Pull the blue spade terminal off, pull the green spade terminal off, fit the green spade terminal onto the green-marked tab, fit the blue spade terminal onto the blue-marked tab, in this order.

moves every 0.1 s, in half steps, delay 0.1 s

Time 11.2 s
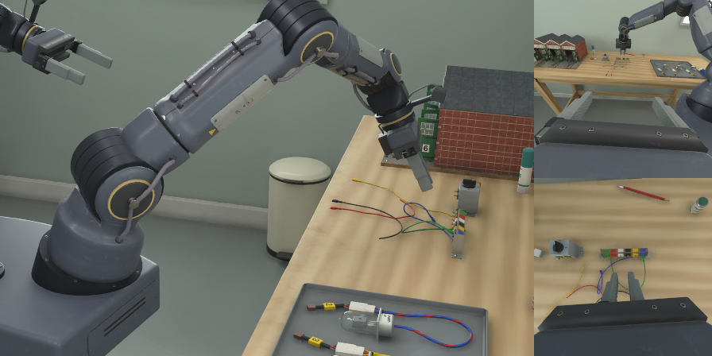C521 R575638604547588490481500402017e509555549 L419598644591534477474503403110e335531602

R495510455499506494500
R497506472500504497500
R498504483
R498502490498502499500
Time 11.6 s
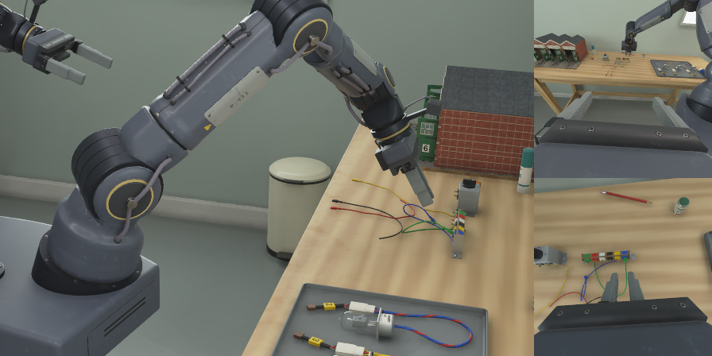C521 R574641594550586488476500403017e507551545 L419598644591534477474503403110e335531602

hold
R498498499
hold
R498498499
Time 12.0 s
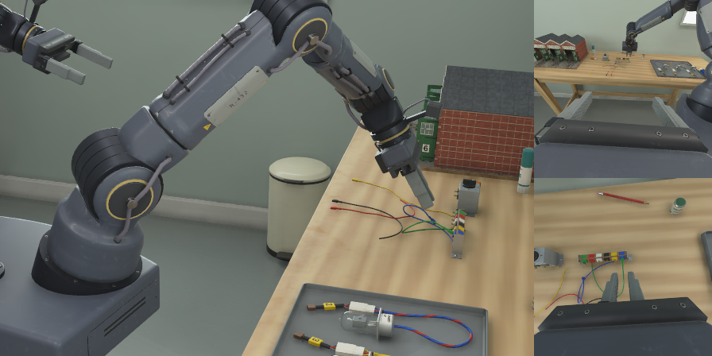C521 R574641593551585487475500403017e507551545 L419598644591534477474503403110e335531602

hold
hold
hold
hold
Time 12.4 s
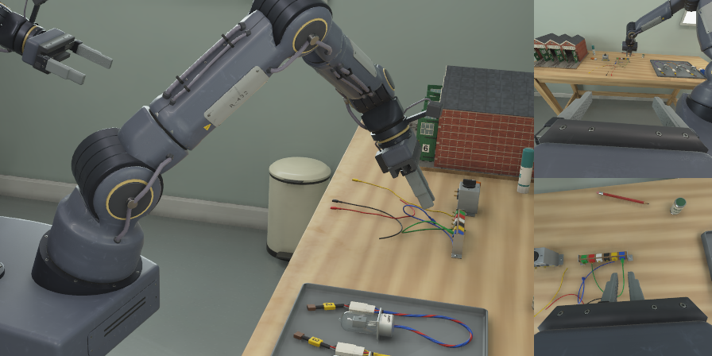C521 R574641593550585487475500403017e507551545 L419598644591534477474503403110e335531602

R507512498
R515528494
R522540492
R523538493
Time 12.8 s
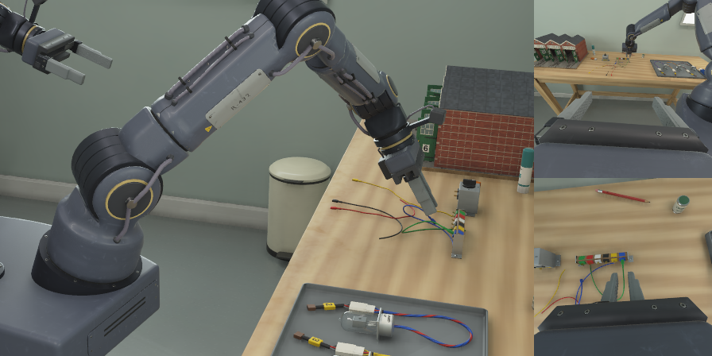C521 R576645593550585487475499403017e508553545 L419598644591534477474503403110e335531602

R521534494
R515526494
R509516495
R505510497
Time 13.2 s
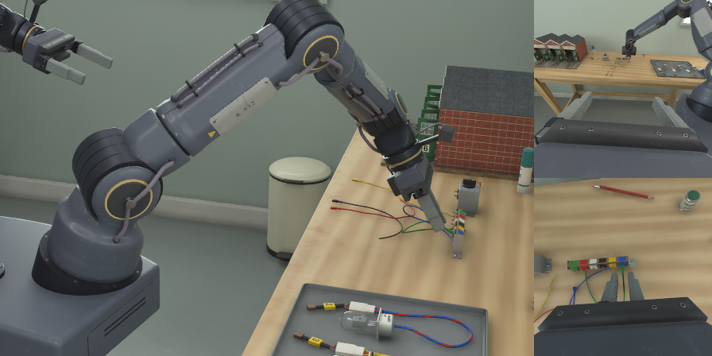C521 R581652592550585487475499403017e512558547 L419598644591534477474503403110e335531602

hold
hold
hold
R498496499501500498483
hold
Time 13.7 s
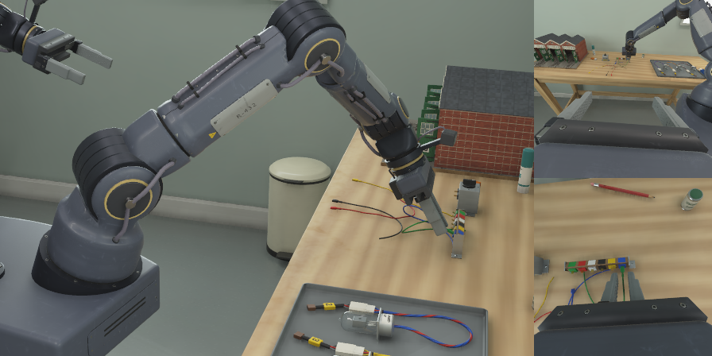C521 R581653592550585487475500403017e512559547 L419598644591534477474503403110e335531602

R498498499
hold
hold
hold
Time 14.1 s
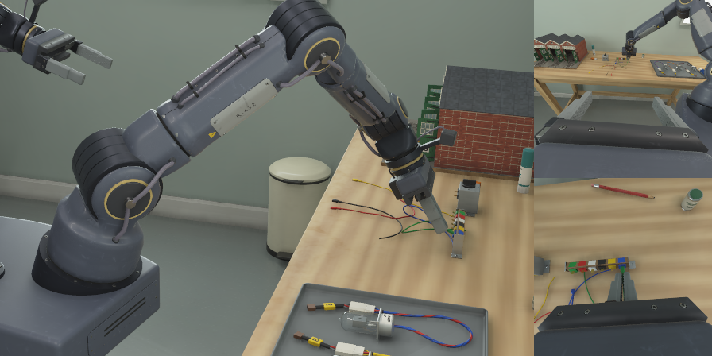C521 R581653592551585487475500403003e512558547 L419598644591534477474503403110e335531602

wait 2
R493496502
R491494505502498501500
R485490506
R481488508
R475486508
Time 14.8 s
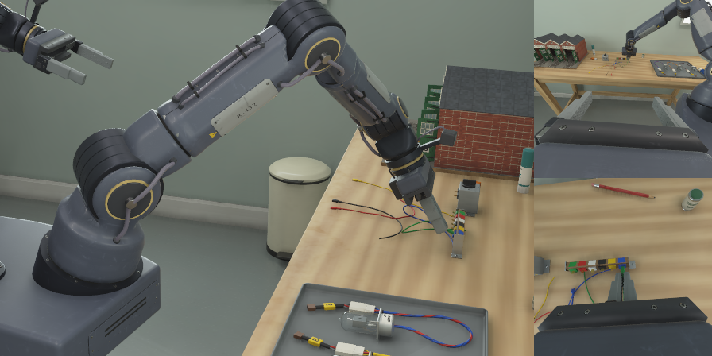C521 R581653592551585488476500403003e512558547 L419598644591534477474503403110e335532602

R471484507500500500500
R472484506 L496500499
R487492500
R496498499
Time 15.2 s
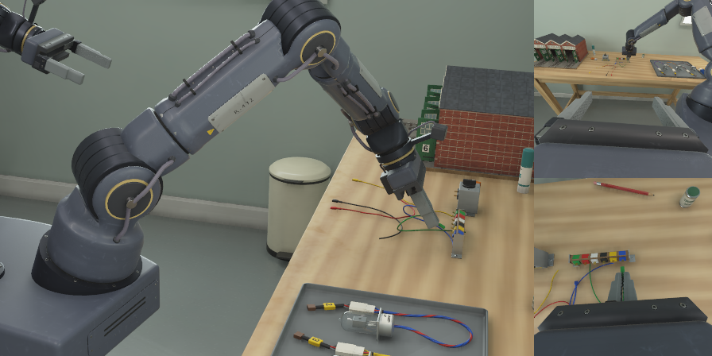C521 R577650593551585488476500403003e510556547 L418598644591534477474504403110e335531602

L498498499
hold
hold
R498496509 L498500499
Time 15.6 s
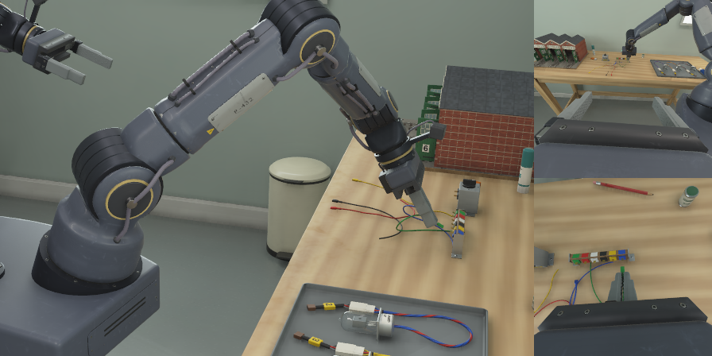C521 R577650593551585488476500403003e510556547 L419598644591534477474503403110e335531602

R501496521
R504496539
R508496550 L498498499
R511496560
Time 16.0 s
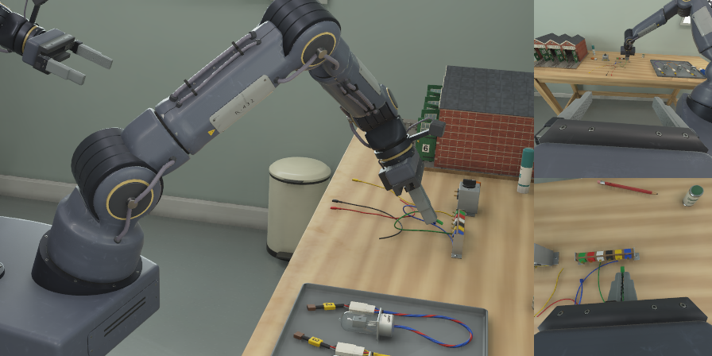C521 R577650597551585488476500403003e511557549 L419598644591534477474503403110e335532602

R514498563501502498500
R515500558
R517500549
R517500537
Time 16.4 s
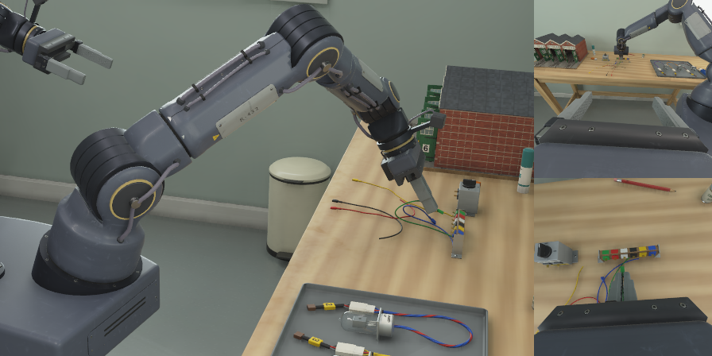C521 R580650609551585487475500403003e513564558 L419598644591534477474503403110e335531602

R516502521
R512504510
R507502503
hold
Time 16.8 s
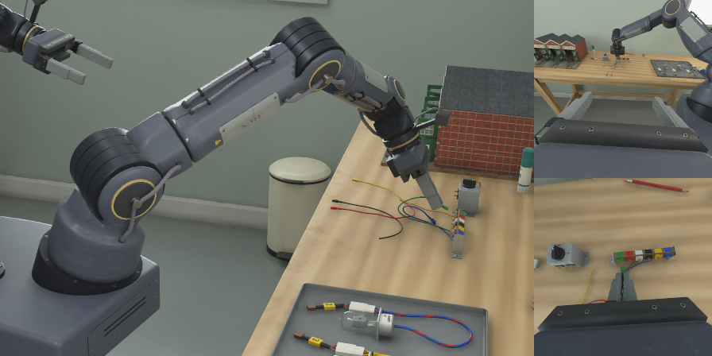C521 R583651615551585487475501403003e514569562 L419598644591534477474503403110e335531602

R501498498
hold
R498498499
hold
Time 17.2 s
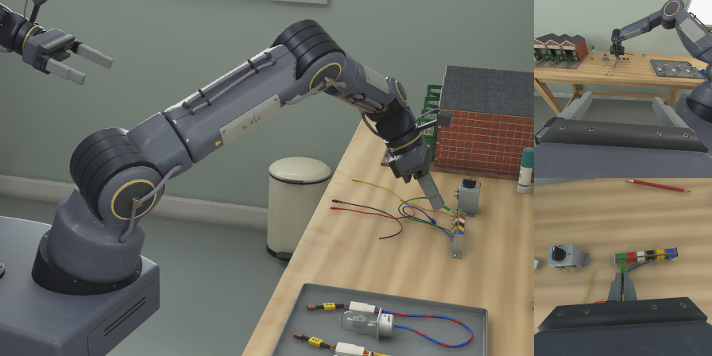C521 R584651615551585488475501403003e514570563 L419598644591534477474503403110e335531602

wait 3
R501500498
R504500498497500500500
R505502497
R505502497
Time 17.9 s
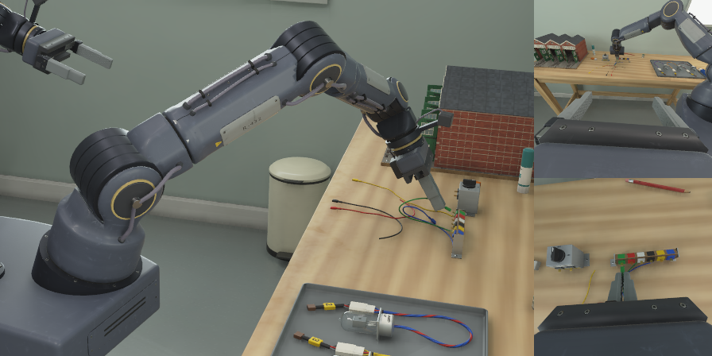C521 R585652615551585487475500403003e515570563 L419598644591534477474503403110e335531602

R505502494
R507502495
R509502492
R512504489500502497500
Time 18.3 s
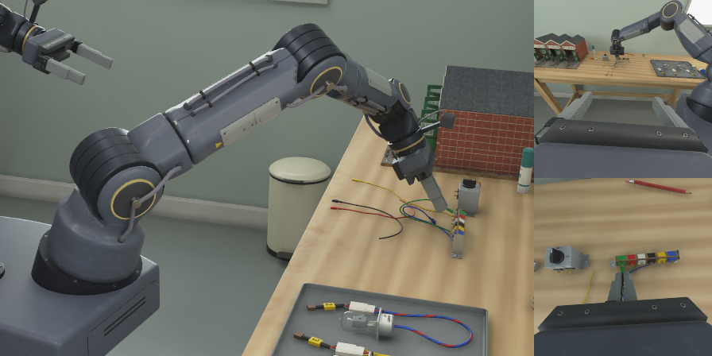C521 R586652615551585487475500403003e515571563 L419598644591534477474503403110e335531602

R516506487
R520508485
R524510483
R525512482
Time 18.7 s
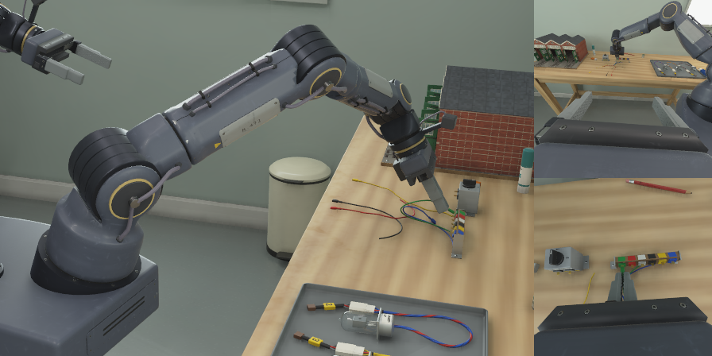C521 R586652615551585487475500403003e515572563 L418598644591534477474503403110e335531602

hold
R520508485497502497500
hold
L503498497
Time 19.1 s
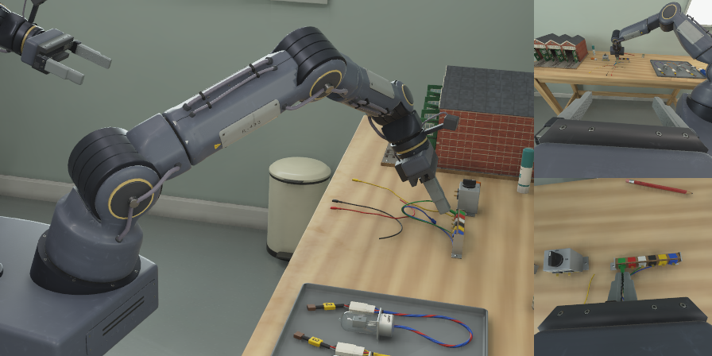C521 R587653615551585487475500403003e516573563 L418598644591534477474503403110e335532602

R518508484
R510504490500500497500
R501500496
R497496500500500500500
R493494502
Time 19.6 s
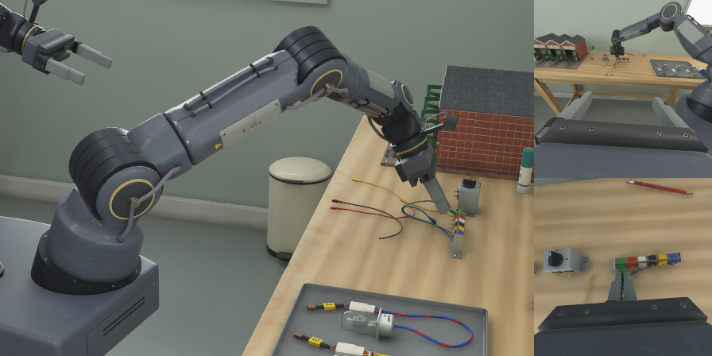C521 R587653615551585487475500403003e516572563 L419598644591534477474503403110e335532602

hold
R492494504
L496500499
hold
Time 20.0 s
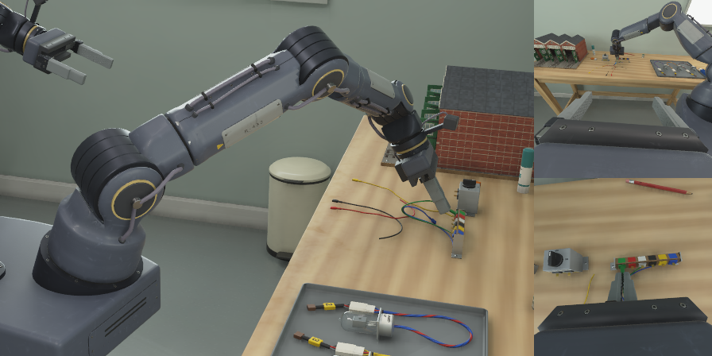C521 R587653615551585487475500403003e516572563 L419598644591534477474503403110e335531602

R492494504502500501514
R496496499 L498498499
R498496499
R500498497
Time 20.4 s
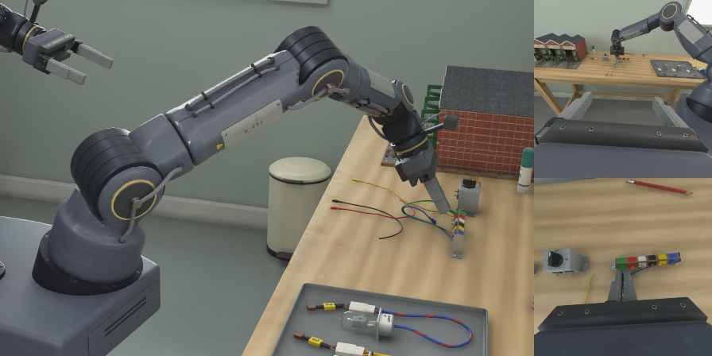C521 R587653615551585487475500403003e516572563 L419598644591534477474503403110e335531602

R498498499
L498500499
hold
hold
hold
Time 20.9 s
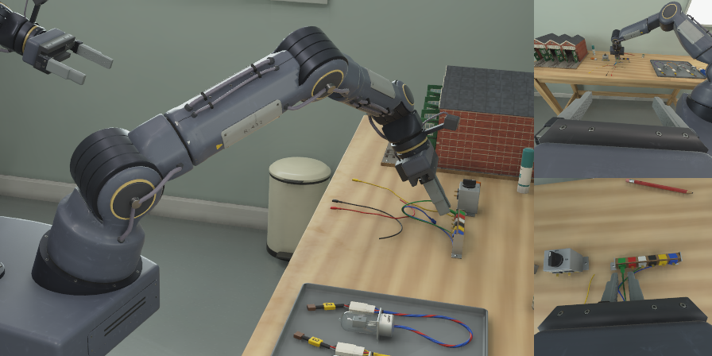C521 R587653615550585487475500403017e516572563 L419598644591534477474503403110e335532602

R493484499
R489472501498498499500
R489468501496490502500
R490474500492482507500
R492476501490474510500
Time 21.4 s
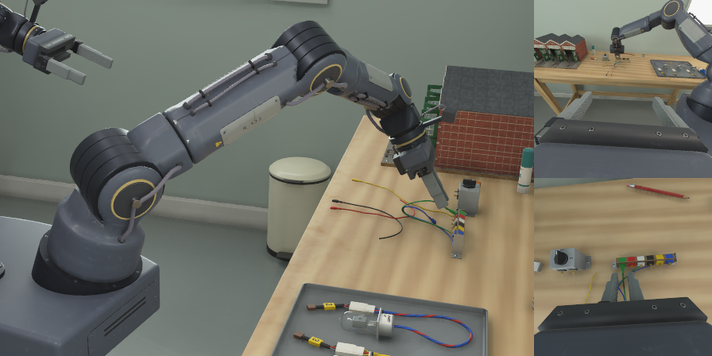C521 R586649615551585487478499403017e515570562 L419598644591534477474503403110e335532602

R492476504487470513500
R491478505484468513500
R490482510486468512500
R489486514487466513500
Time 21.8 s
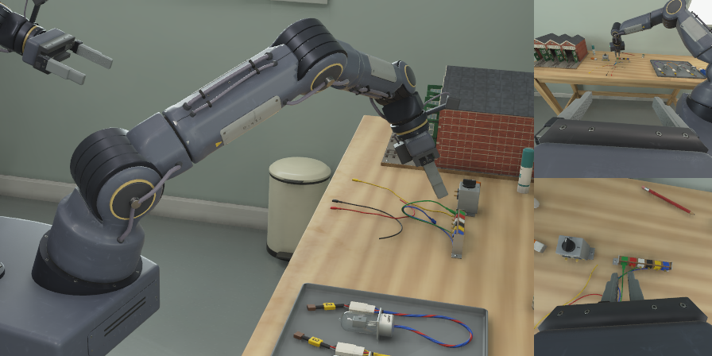C521 R584644616546588489498489401017e515569560 L419598644591534477474503403110e335532602

R489488517487466513500
R491494518484466513500
R491498521484468513500
R492504522484468513500
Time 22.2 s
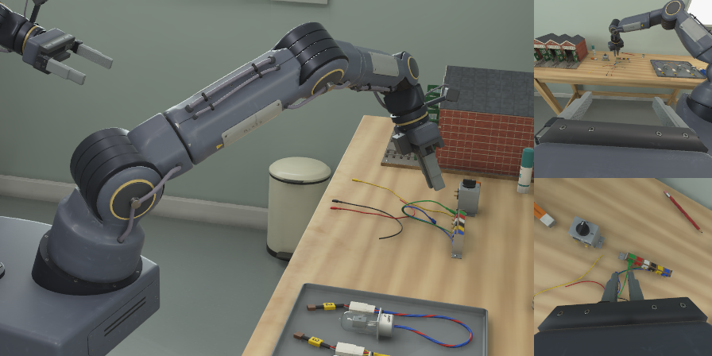C521 R583642619540591490523480405017e515571562 L419598644591534477474503403110e335532602

R492506519487468513500
R494508513488470511500
R495510509491476508500
R496508505492482507500
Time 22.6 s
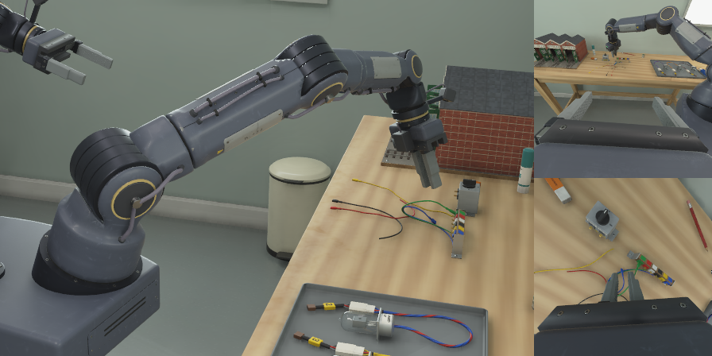C521 R582644623534593489545474415017e516577566 L419598644591534477474503403110e335531602

R497506500495488503500
hold
hold
R497498497
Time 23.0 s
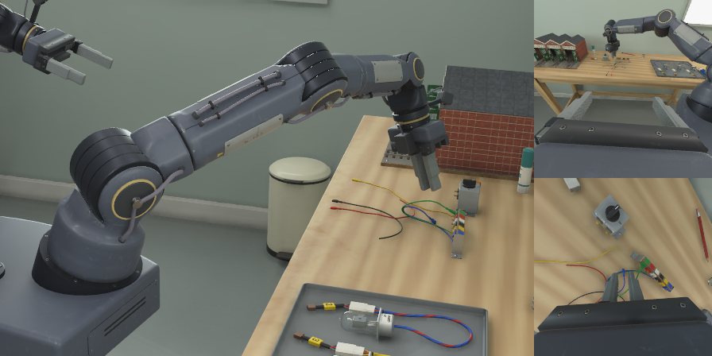C521 R581646624532594489554472421017e516579568 L419598644591534477474503403110e335531602

hold
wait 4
R499510494499500504496
R500526490497500507500
R498538486494500511500
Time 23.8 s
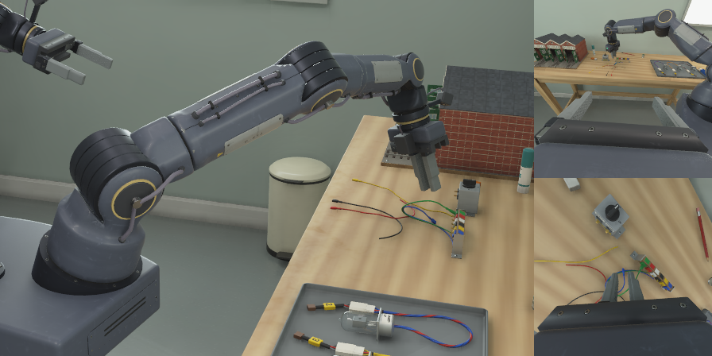C521 R581646624531594489554472421017e517579568 L419598644591534477474503403110e335531602

R497538485494500511500
R495534483497502507500
R494532482496502505500
R493526484
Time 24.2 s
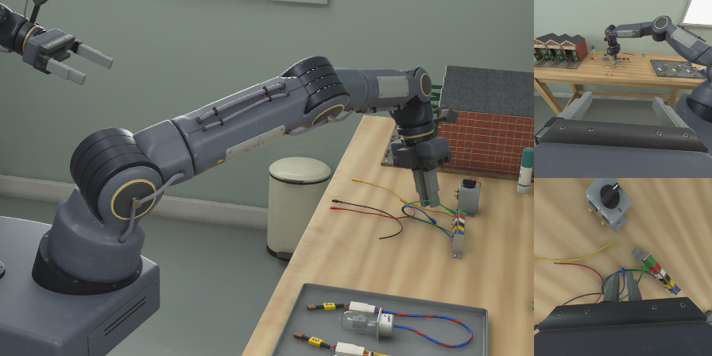C521 R581654621525596485556473421013e518585569 L419598644591534477474503403110e335532602

R492520488
R495512491
R495508493
hold
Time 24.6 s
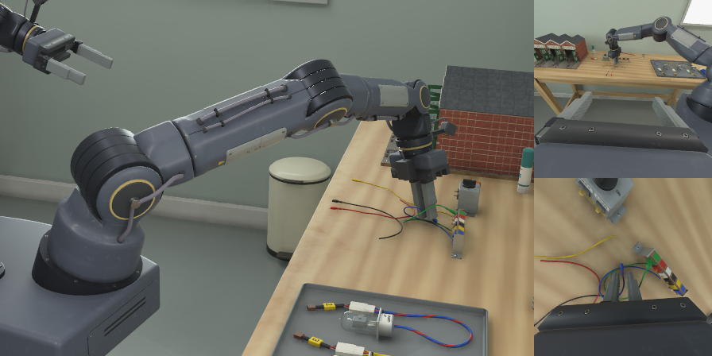C521 R580659619524596484556473421013e519586568 L419598644591534477474503403110e335531602

hold
hold
R498498499502500501487
hold
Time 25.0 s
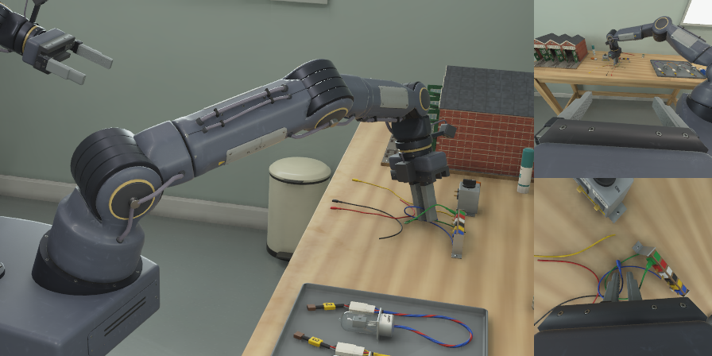C521 R580659618524596484556473421013e519585567 L419598644591534477474503403110e335532602

hold
hold
hold
hold
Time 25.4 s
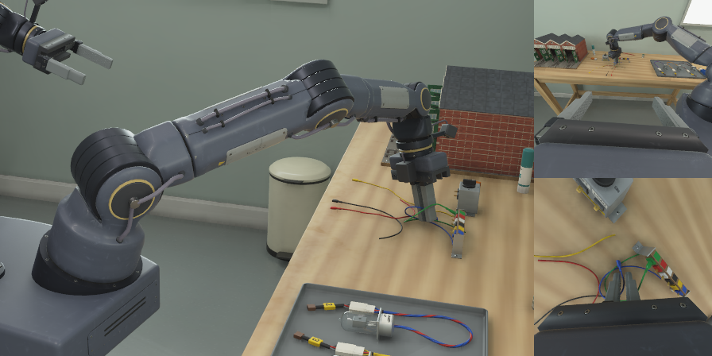C521 R580659618523596484556474421002e519586567 L419598644591534477474503403110e335532602

hold
hold
hold
hold
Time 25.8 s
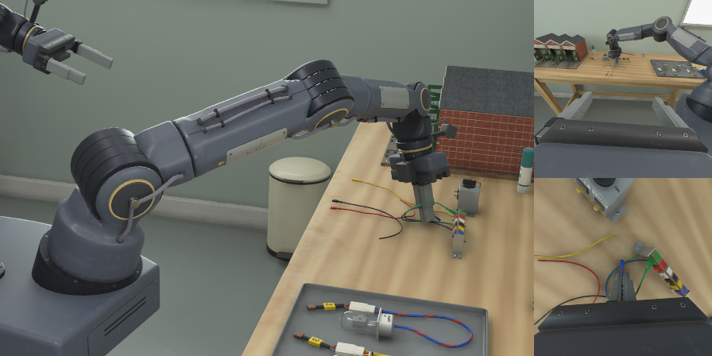C521 R580659618523596484556474421000e519586567 L419598644591534477474503403110e335532602

hold
hold
R500498500500500500518
R503496503
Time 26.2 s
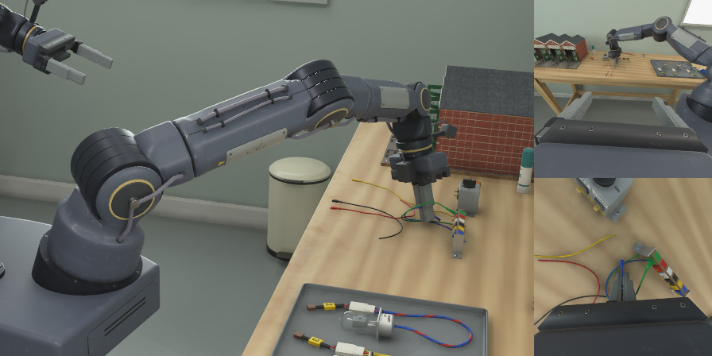C521 R580659618523596484556474421000e519586567 L419598644591534477474503403110e335532602

R508496506
R509496508
R506498505
R503498503
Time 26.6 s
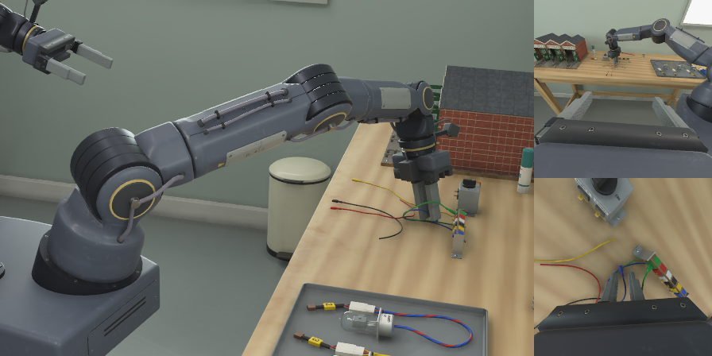C521 R582659619523596484556474421018e519588569 L419598644591534477474503403110e335532602

hold
hold
hold
hold
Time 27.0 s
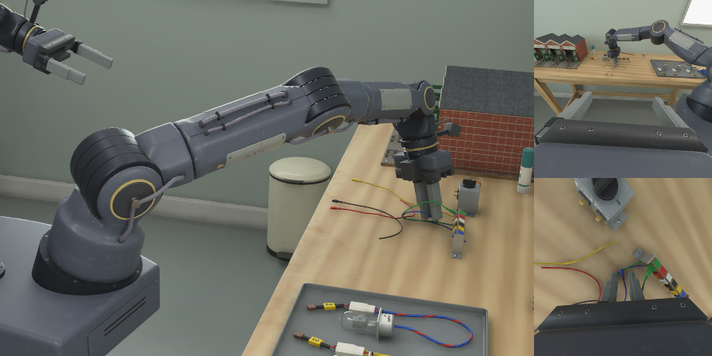C521 R582659620523596484556474421018e519589570 L419598644591534477474503403110e335531602

hold
hold
hold
hold
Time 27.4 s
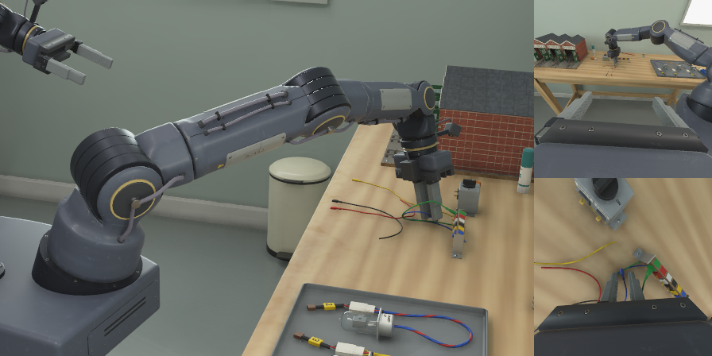C521 R582659620523596484556474421018e519589570 L419598644591534477474503403110e335531602

hold
hold
hold
R495498496500500500494
R492498494
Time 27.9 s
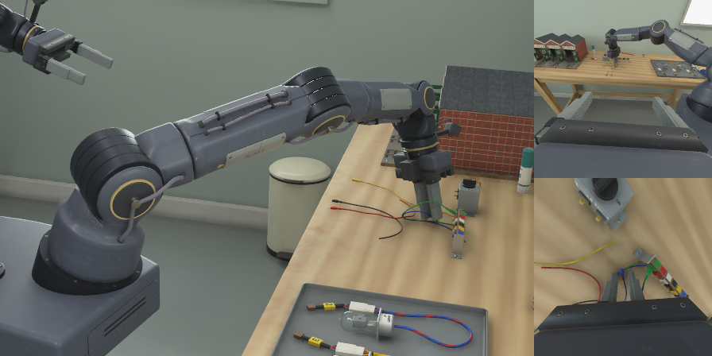C521 R582659620523596484556474421018e519589570 L419598644591534477474503403110e335531602

R492498494
R494498495
R495498496
hold
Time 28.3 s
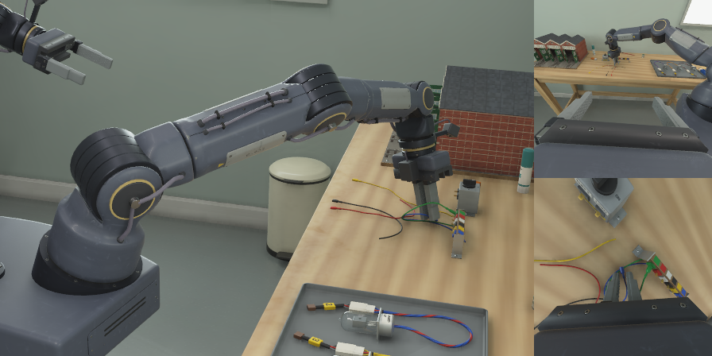C521 R581659619523596484556474421012e519588569 L419598644591534477474503403110e335531602

hold
R498498499500500500488
hold
hold
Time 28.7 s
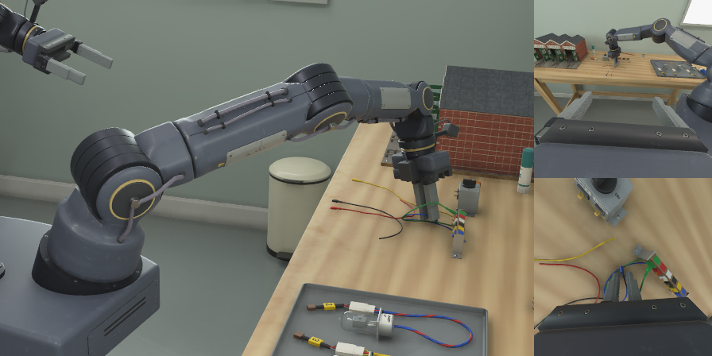C521 R581659619523596484556474421012e519587568 L419598644591534477474503403110e335531602

hold
hold
hold
hold
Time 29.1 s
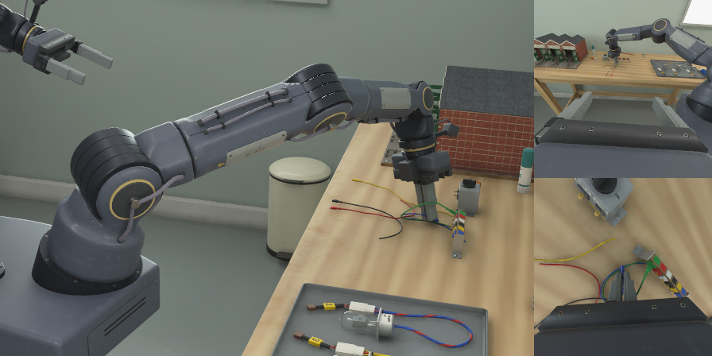C521 R581659619523596484556474421003e519587569 L419598644591534477474503403110e335531602

hold
R496488505501502498500
R497476510503504497500
R496460520504512495500
R497448523506522492500
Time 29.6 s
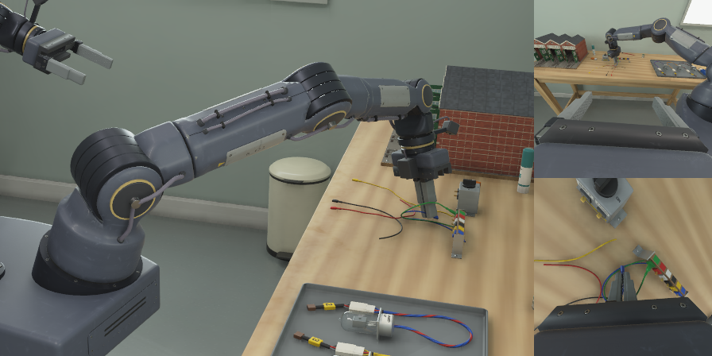C521 R581657620524596485555474420002e519587569 L419598644591534477474503403110e335531602

R493432515510530490500
R490420500512534489500
R484424475512536489500
R480440451512538489500
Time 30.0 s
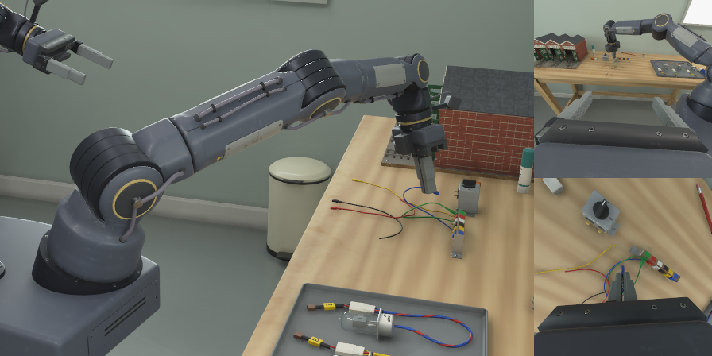C521 R580645623527595486537476410002e516581570 L419598644591534477474503403110e335531602

R479468427512538489500
R480492417513538490500
R482516417512538492500
R487530420510536490500
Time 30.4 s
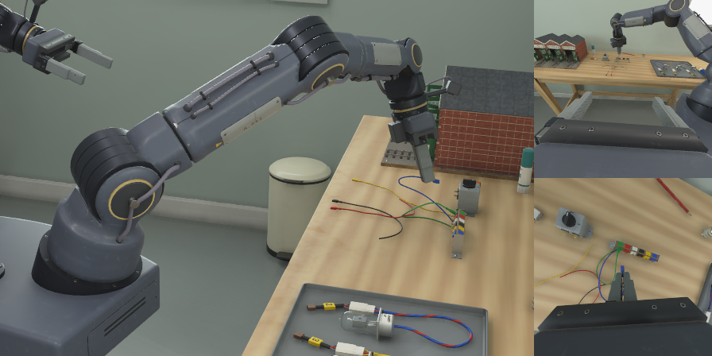C521 R577637611531594486510482402002e515566556 L419598644591534477474503403110e335532602

R493540433510534490500
R497540446509528492500
R500538462507520495500
R500530474504512495500
